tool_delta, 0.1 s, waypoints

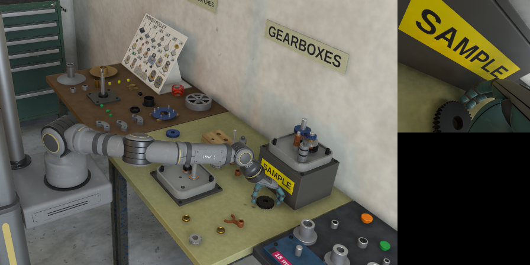R 282 933 1158, 0 100 0, 100 0 4, 68, tips 13 -1 105, 20 80 105, 5 80 105. Base. Camera 947, 3 51 86, 100 -6 0

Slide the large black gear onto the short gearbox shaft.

R500500502500500499500t500500500i500500500m500500500 B500500500
